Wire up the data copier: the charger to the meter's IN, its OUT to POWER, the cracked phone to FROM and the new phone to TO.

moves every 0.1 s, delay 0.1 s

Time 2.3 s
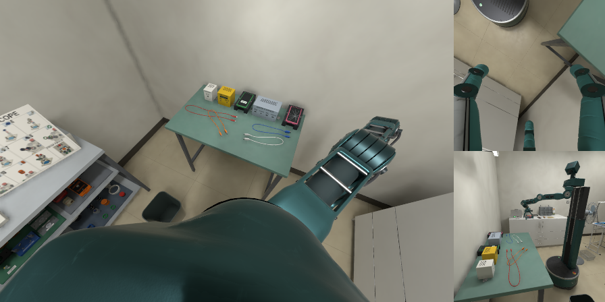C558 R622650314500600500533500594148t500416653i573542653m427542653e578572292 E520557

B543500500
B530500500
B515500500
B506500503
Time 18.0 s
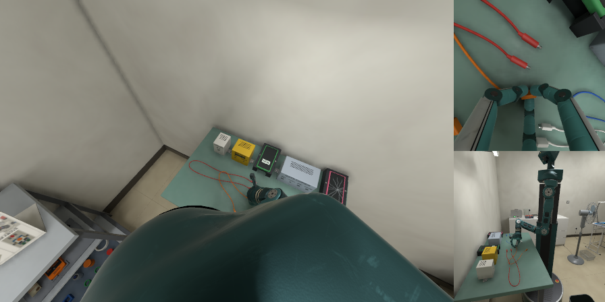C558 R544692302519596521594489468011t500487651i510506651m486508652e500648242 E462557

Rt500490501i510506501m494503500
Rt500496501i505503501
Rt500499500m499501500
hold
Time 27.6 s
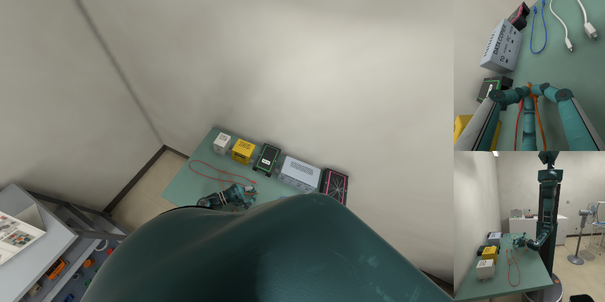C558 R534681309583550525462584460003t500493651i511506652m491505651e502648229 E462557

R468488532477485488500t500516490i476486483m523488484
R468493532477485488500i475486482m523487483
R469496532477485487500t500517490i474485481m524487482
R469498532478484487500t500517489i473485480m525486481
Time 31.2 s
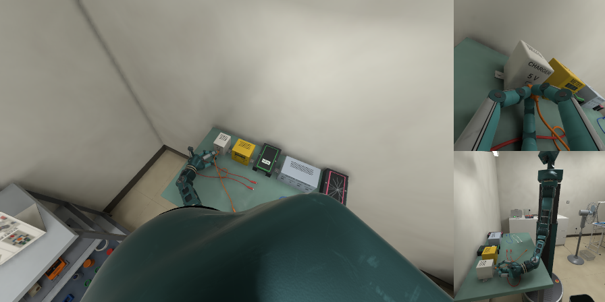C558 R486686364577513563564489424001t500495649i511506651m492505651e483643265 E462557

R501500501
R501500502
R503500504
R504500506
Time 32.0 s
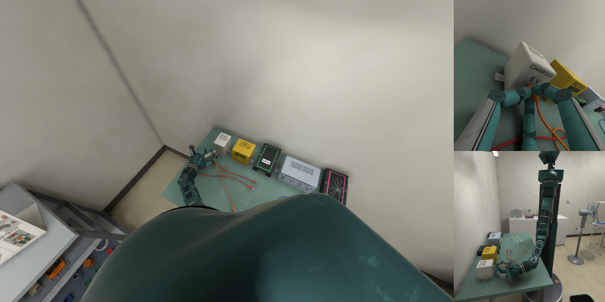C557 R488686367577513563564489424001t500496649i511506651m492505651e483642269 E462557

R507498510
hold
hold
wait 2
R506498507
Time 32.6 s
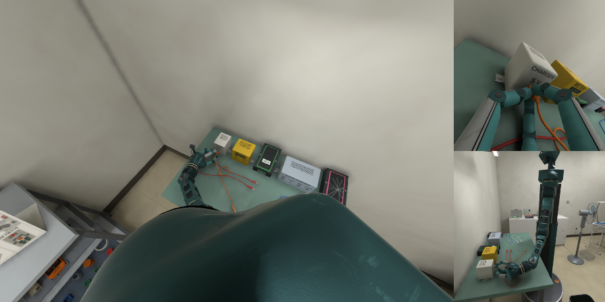C557 R488686368577514563564489424000t500496648i510506651m492505651e483642269 E462557

R505499505
R503499503
R501499500
R500500499
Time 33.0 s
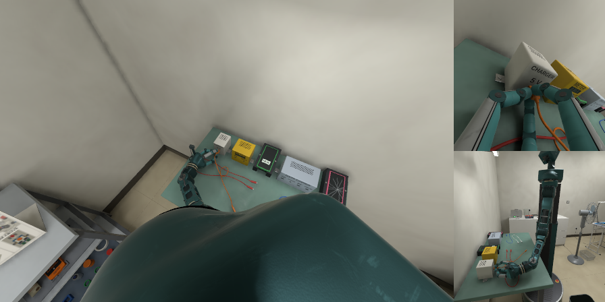C558 R487686366577513563564489424000t500496648i510506651m492505651e483642268 E462557

R499500498
hold
R499500498
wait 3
Rt500517489i471483477m527484477
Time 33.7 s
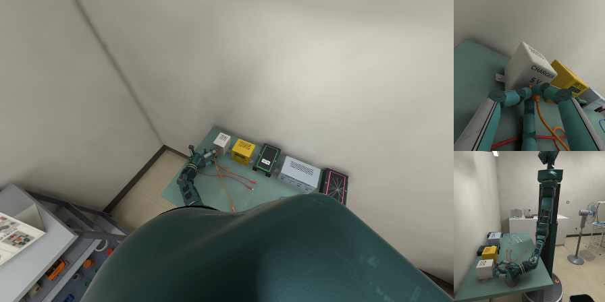C558 R487686366577513563564489424000t500496648i511506651m492505651e482642267 E462557

R499500498t500505496i483490489m515491489
Rt500491502i499499499m499501499
Rt500486504i505503501m493504502
Rt500485504i506503501m492505501
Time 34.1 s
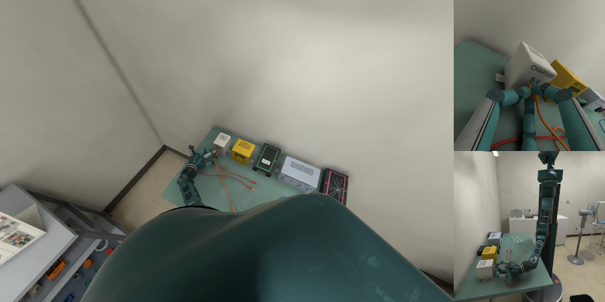C558 R487686366577513563564489424008t500489650i512507652m489506651e482642267 E462557

Rt500492502i505503501m492504501
Ri502501500m493504501
R500502498m493504501
R499502497m494504502
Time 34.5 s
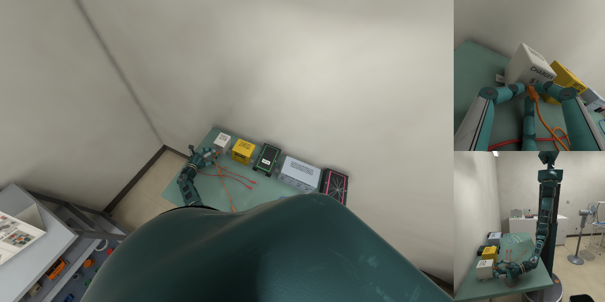C558 R487686366577513563564489424020t500481652i516509652m485508652e482643267 E462557

R497502496t500501500
R493502495
R487501493m495503501
R483500491
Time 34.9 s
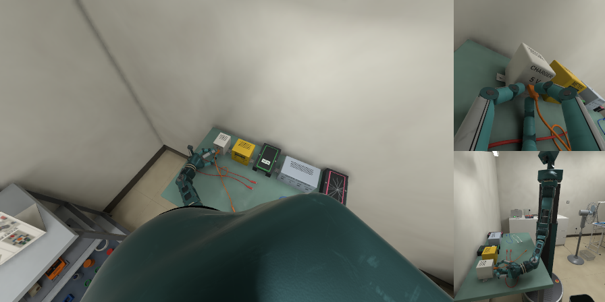C558 R484685365577513563564489424020t500482652i516509652m483510653e481643266 E462557

R482500491
R485500492
R489500495
R493500497m498501500
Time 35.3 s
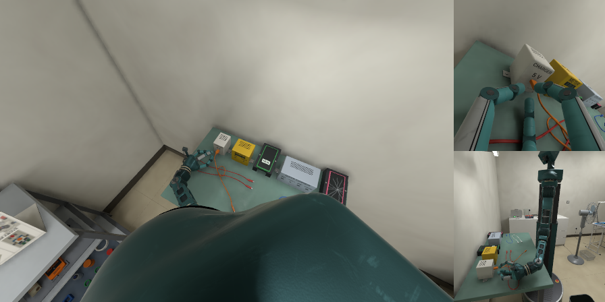C558 R479685362577513563564489424022t500482652i516509652m481511653e479642266 E462557

Rm499500500
hold
Rm500500501
Rm501500500
R500498499m501499500
R500492500e500492500
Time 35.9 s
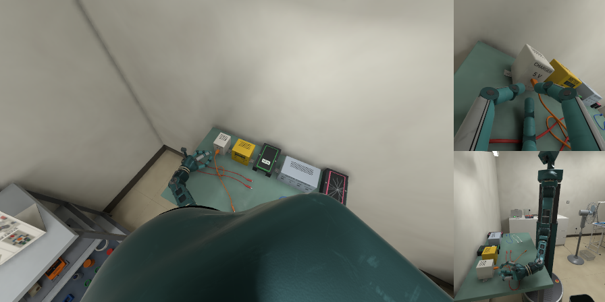C558 R478685361577513563564489424021t500482652i516509652m482510653e479643265 E462557

R500483500m501499500e499482501
R500475500e499477501
R500472499e502478498
R500473500e501479498
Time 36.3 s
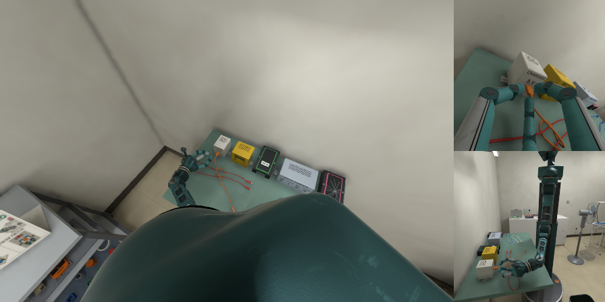C558 R478684361577513563564489424020t500482652i516509652m483510653e480643265 E462557

R500476500e500479499
R500480500e499478501
R500485500e497476504
R500492500e497484504
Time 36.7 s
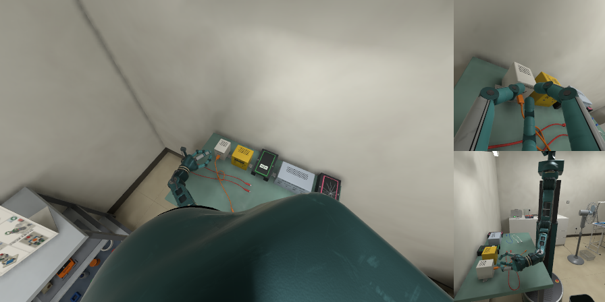C558 R478684361577513563564489424020t500482652i516509652m483510653e479643265 E462557

R500498500e499495502
hold
hold
hold
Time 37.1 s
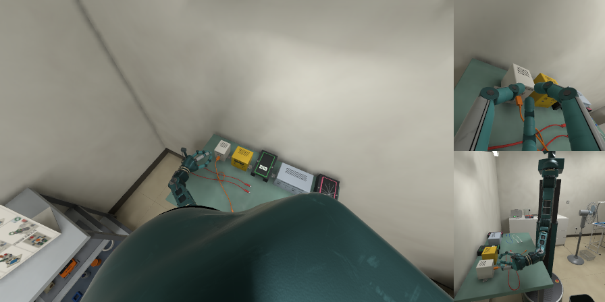C558 R478685361577513563564489424020t500482652i516509652m483510653e479642265 E462557

R501499498500502502500t500496500i503501500m498501499
R502499495501505505500i503502500m497502499
R504498491502510510500
R506497488503514514500m498501500
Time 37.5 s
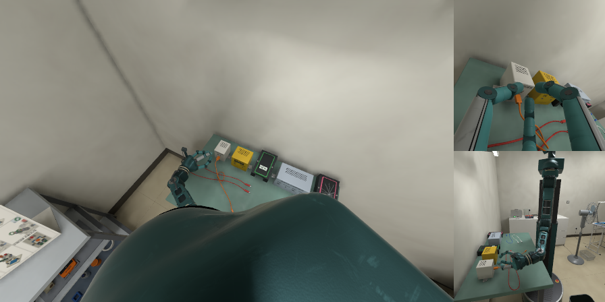C558 R479685359580518557559495419026t500478652i519511652m481511652e479642265 E462557

R508498484504517517500
R510498481505520519500
R510499480506521520500
R510499480507521520500
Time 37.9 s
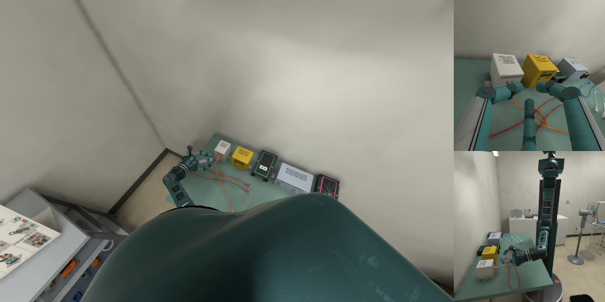C558 R483685351585538537534514407027t500478652i519511652m481511652e478642265 E462557

R511500480507521520500
R511500480507522519500
R511501479508522519500
R511502479508522518500
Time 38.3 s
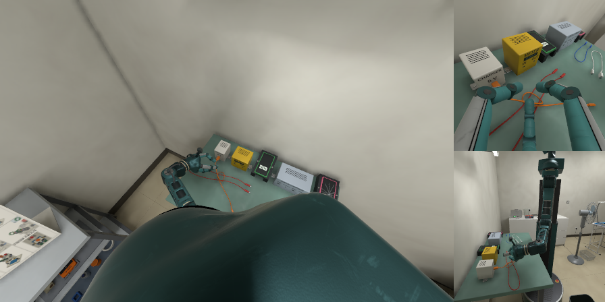C558 R487685342579559516498529404027t500478652i519511652m481511652e480643264 E462557

R512503479508522518500
R512503479509522517500
R512503479509523516500
R512504478510523516500
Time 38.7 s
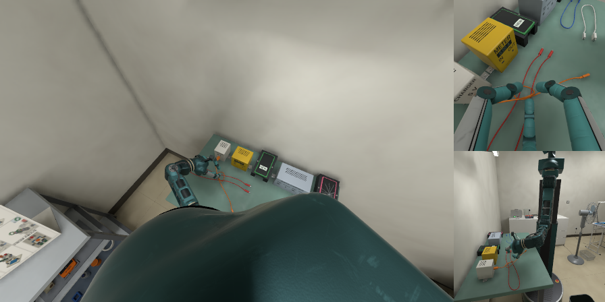C558 R492687332564577502460535415027t500478652i519511652m481511652e484645261 E462557

R512504479510523516500
R513505478510523516500
R513505477510523515500
R513505476509523515500
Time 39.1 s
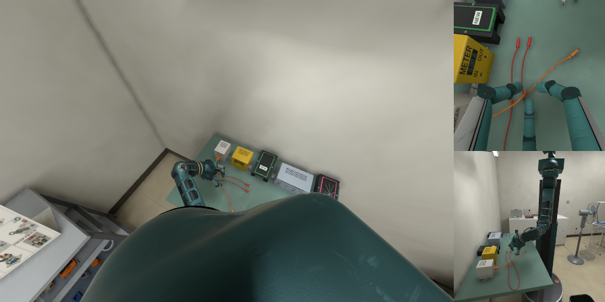C558 R497690323543590496427532440027t500478652i519511652m481511652e490647256 E462557

R513505477509524514500
R513506477510524513500
R513507476510525513500
R513507476509525513500
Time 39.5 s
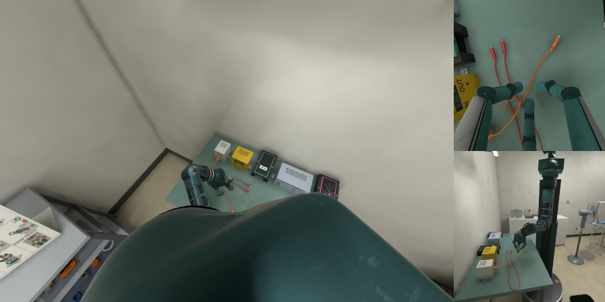C558 R502693313522598499406521473027t500478652i519511652m481511652e495648248 E462557

R513507475509525513500
R512508475509525512500
R513509475509525511500
R513510474508526511500
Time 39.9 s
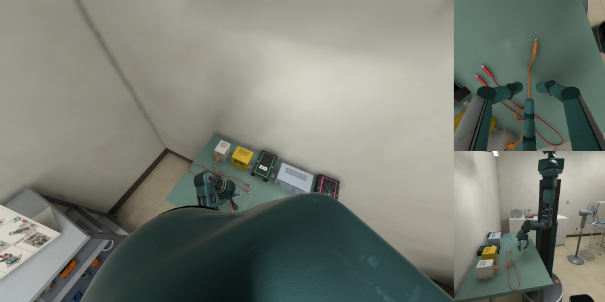C558 R507696303504600507401504511027t500478652i519511652m481511652e498648237 E462557

R513512473508526512500
R513513474508525511500
R512512476507523510500
R510511479505521508500
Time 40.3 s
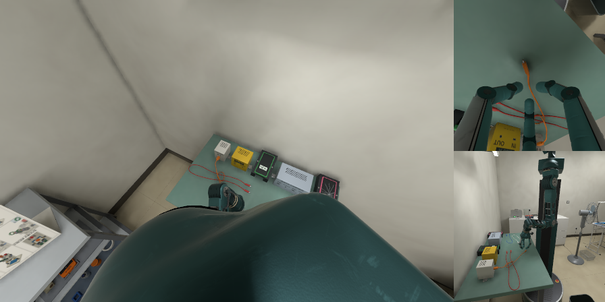C558 R512701293492598519412484545027t500478652i519511652m481511652e497647224 E462557

R507509485503515506500
R504506491502509503500
R502502496501504501500
hold
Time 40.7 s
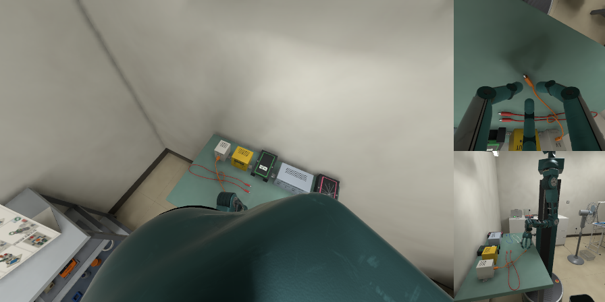C558 R514704288490597524422477558027t500478652i519511652m481511652e494646219 E462557

hold
hold
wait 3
R500503501
R500507502500499500500
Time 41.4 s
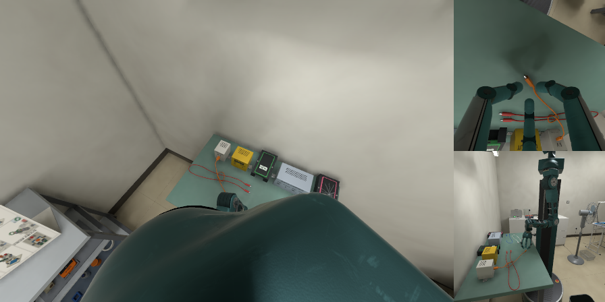C558 R514704288490597524421478558027t500478652i519511652m481511652e494646220 E462557

R500511503
R501513503500499500500
R501512502500499500500
R500510501
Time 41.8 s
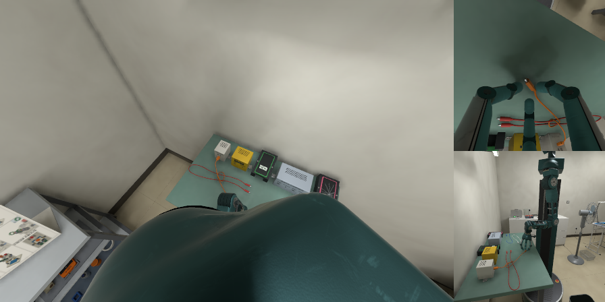C558 R514709289490597524421478556027t500478652i519511652m481511652e494646221 E462557

R500507500
R500504500
Rt500499501
Rt500498501
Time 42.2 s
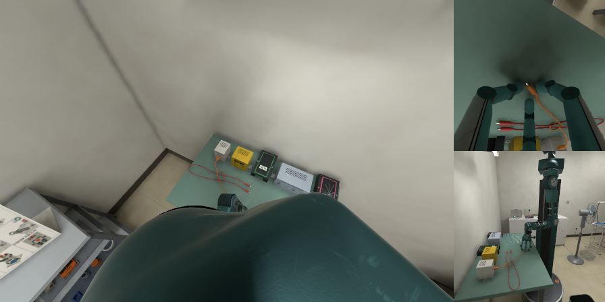C558 R514711289490597524420478557026t500480651i519511652m481511652e494646221 E462557

Rt500500501i498499500m501499500
R499502501t500503501i496498500m503498500
hold
Rt500503501i496498500m503498500
Rt500503501i496498500m503498500
Rt500503501i496498500m503498500
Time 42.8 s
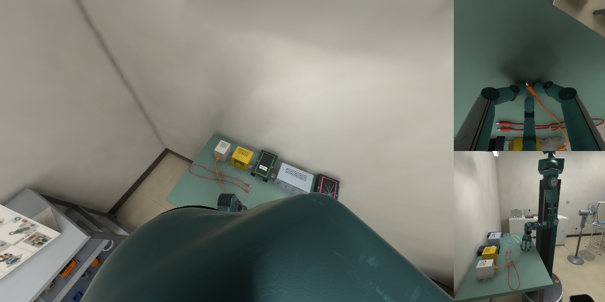C558 R514711290490597524420478556017t500485652i515509652m484509652e494646221 E462557

Rt500503500i496498500m503498500
Rt500499501i499500500m504498501
Rm504498500
Rt500499500i498499499m501500500
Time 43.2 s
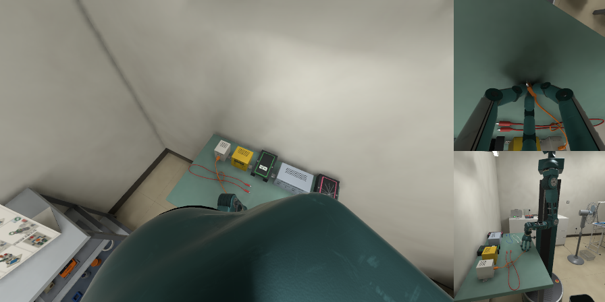C558 R514711290490597524420478556012t500487652i514508653m487507653e494646221 E462557

Rt500503499i493496497m504498497
Rt500506497i489494494m507496495
Ri490494495
Rm505497497
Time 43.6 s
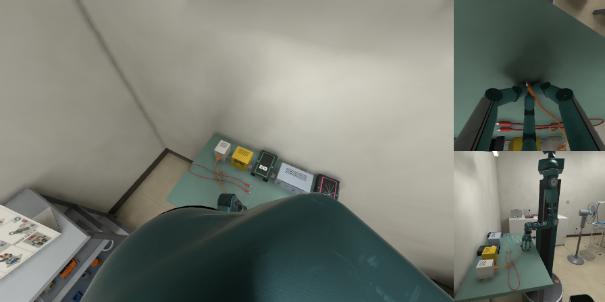C558 R514711290490597524420478556008t500489651i512507652m490506651e494646221 E462557

Ri491494496
Rm504498498
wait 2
Rt500504499i493495496m503499499
R500500500t500503499i494495497m501499500
R500499500i494495497
